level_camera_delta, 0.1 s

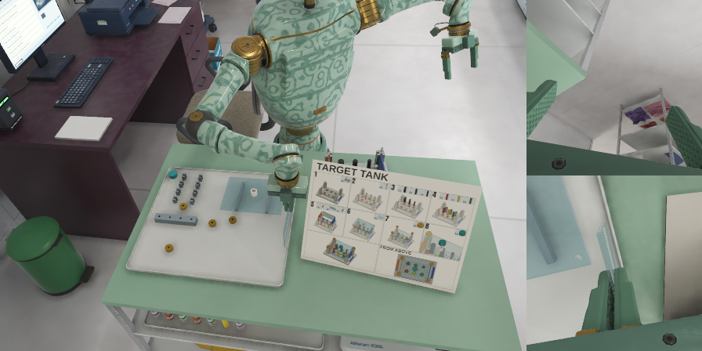R -1 986 786, 0 100 0, 98 0 -19, 3. L 602 825 1209, 19 92 -34, 87 0 49, 110. Base. Camera 1056, -6 73 68, 100 8 0

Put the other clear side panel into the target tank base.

R497472505500500500497 L500500500 B500500500
